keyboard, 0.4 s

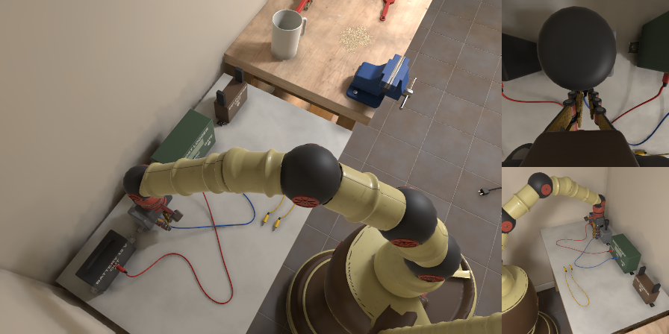R -250 1030 347, 0 100 -1, 50 0 87, 10. Base. Camera 1087, 1 89 46, 100 -1 0

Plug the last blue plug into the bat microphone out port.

> a5 r1 w2 x10
